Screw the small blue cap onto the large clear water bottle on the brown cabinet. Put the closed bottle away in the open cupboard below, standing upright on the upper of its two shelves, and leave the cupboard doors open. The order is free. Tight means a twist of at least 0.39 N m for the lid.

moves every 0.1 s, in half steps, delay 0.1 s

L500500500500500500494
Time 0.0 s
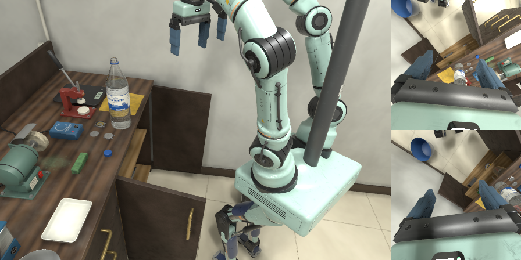C539 R541582489500600500425500434094e605560479 L504577440500600500425500434094e548554391

L492512500501496501500
L476528499503492506494
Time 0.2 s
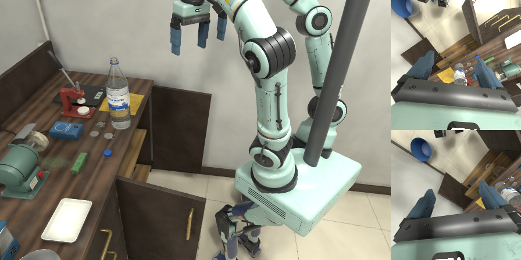C539 R541582489500600500425500434094e605560479 L504577440500600500425500434088e548554391

L455554500504484510500
L435578500506478514494
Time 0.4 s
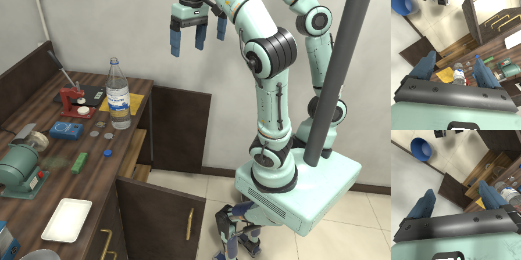C539 R541582489500600500425500434094e605560479 L502580440498600501426500432083e548554390

L421594500506474517500
L412604497507470518494
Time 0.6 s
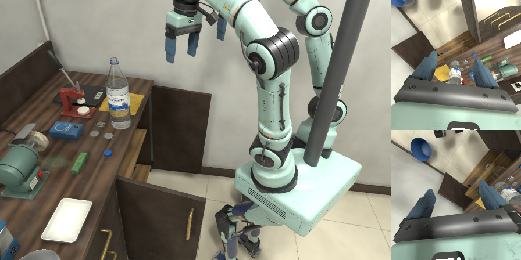C539 R541582489500600500425500434094e605560479 L497586440494600502431498428077e549554389

L409606497507470521500
L409608497508470520494
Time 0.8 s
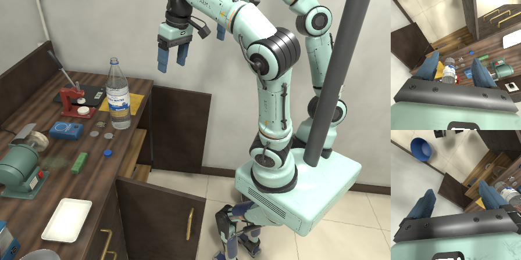C539 R541582489500600500425500434094e605560479 L490595440489599503437496422071e550554389

L409606497508470523500
L409608497508470520500
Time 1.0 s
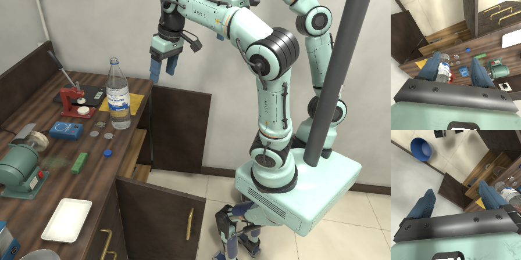C539 R541582489500600500425500434094e605560479 L482603440483598504444494417065e549554389

L409606497508468523500
L409606497508468520500
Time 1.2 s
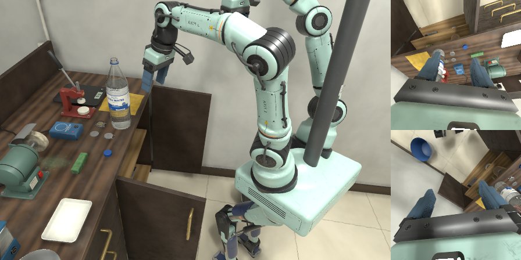C539 R541582489500600500425500434094e605560479 L475612440477597505452493412065e548555390

L409606497507468521500
L409608497508470520497
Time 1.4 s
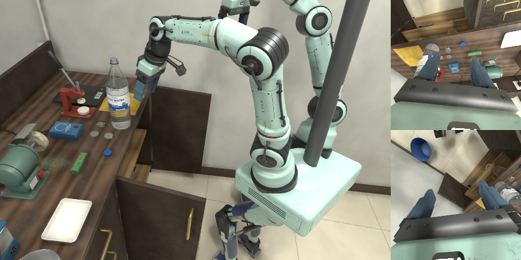C539 R541582489500600500425500434094e605560479 L468621439471596504461493408065e545555391

L411610499508470523500
L412610497508470523500
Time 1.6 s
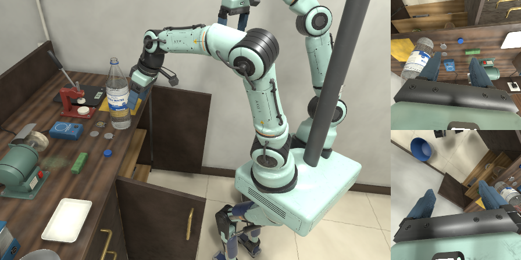C539 R541582489500600500425500434094e605560479 L460629439466594504469492405062e540557393

L415612497508468523500
L419612496508468520500
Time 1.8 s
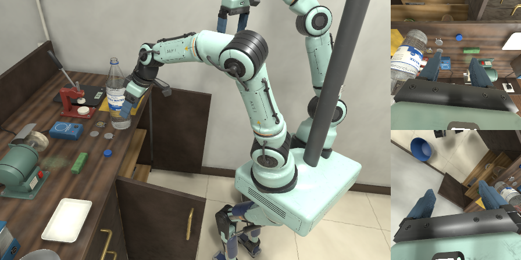C539 R541582489500600500425500434094e605560479 L453638439460591502478493403062e535559395

L424616494508468520500
L431618496508470520500
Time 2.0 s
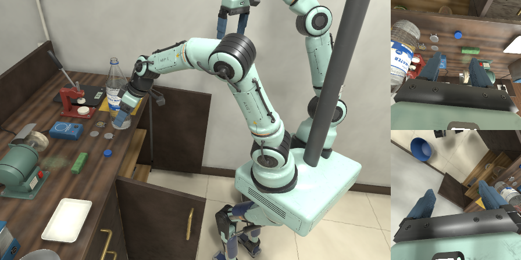C539 R541582489500600500425500434094e605560479 L447648438455589501487494401062e530562397

L439618496508470520500
L449612497508472520500
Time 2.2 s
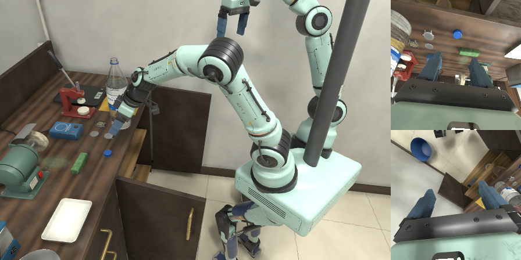C539 R541582489500600500425500434094e605560479 L441657437450587498496496400062e524566400

L460594497506478517500
L472570500504484513500
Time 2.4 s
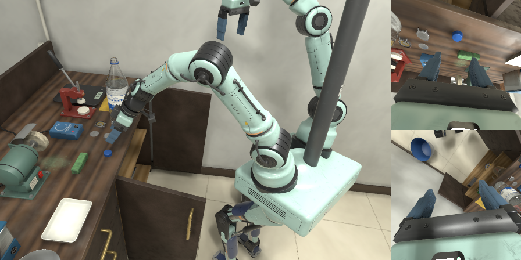C539 R541582489500600500425500434094e605560479 L437666437446584496504498400062e518570404

L483542500503490508500
hold
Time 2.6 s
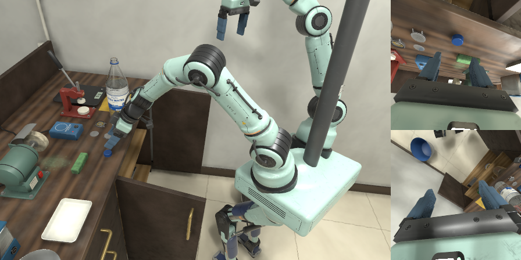C539 R541582489500600500425500434094e605560479 L435672437443582495509499400062e515574407

hold
hold
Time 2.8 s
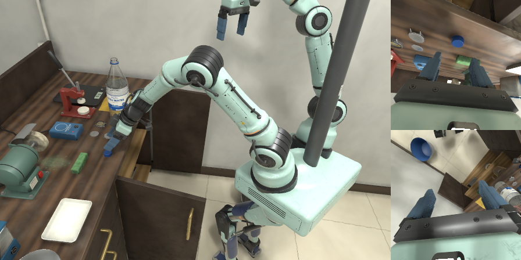C539 R541582489500600500425500434094e605560479 L434674437442582494510500401062e514575409

hold
L489522497500500500486
L479544496e472532508
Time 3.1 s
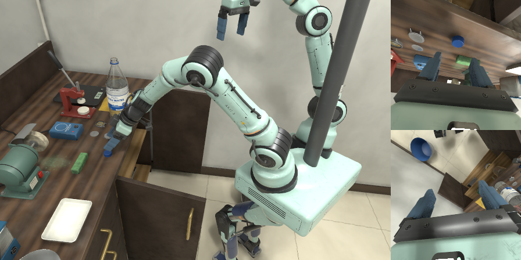C539 R541582489500600500425500434094e605560479 L434674437442581494510500401062e514575409

L473562496
L475562497
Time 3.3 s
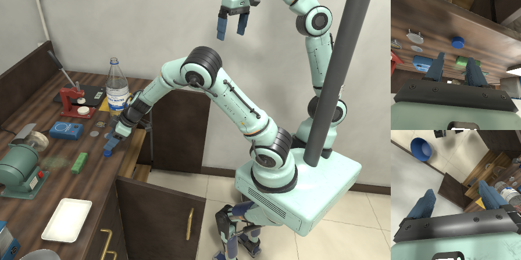C539 R541582489500600500425500434094e605560479 L433676437442581494510500401048e512577409

L483552500
L492540500
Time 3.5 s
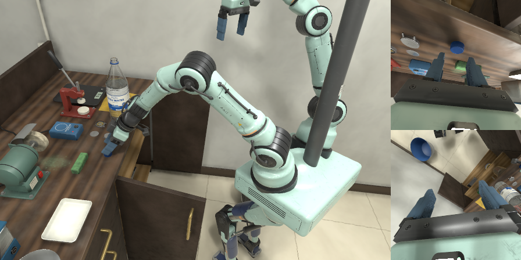C539 R541582489500600500425500434094e605560479 L431681436442582494510500401048e509581411

L497524500
hold
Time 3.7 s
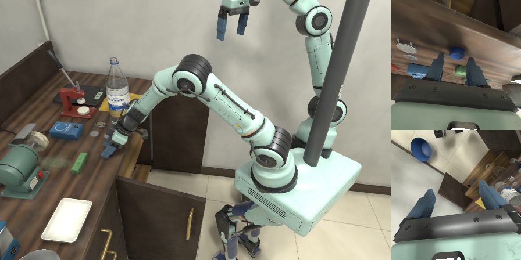C539 R541582489500600500425500434094e605560479 L430685436442581494510500401048e507583412

hold
hold
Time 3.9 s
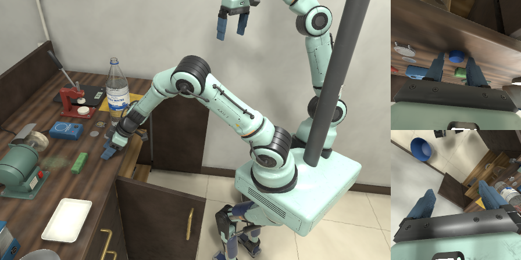C539 R541582489500600500425500434094e605560479 L430687436442581494510500401048e507584412

hold
L500500500500500500460
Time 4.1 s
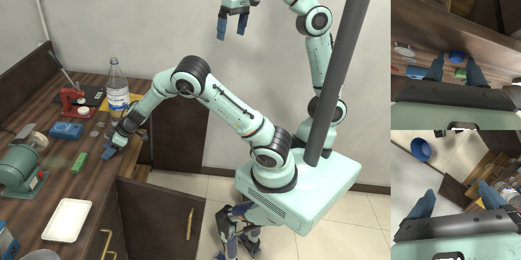C539 R541582489500600500425500434094e605560479 L430687436442581494510500401048e507584412

L500500500500500500460
L500500500500500500467
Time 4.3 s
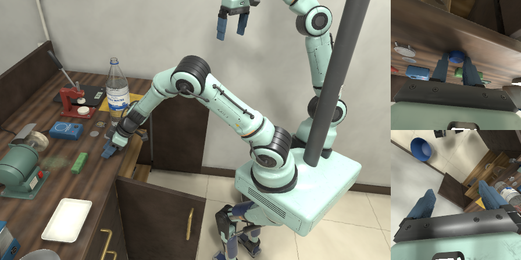C539 R541582489500600500425500434094e605560479 L430687436442581494510500401031e507584412

hold
L500488500
L500466500500502500500
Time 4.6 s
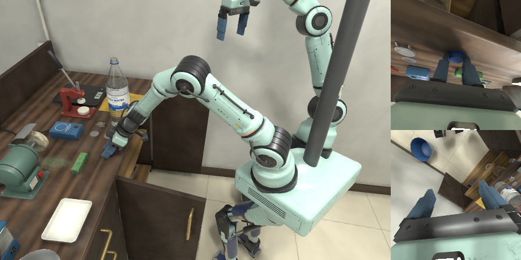C539 R541582489500600500425500434094e605560479 L430687436442581494510500401031e507584412

L500434503500504500500
L501402507500508500500
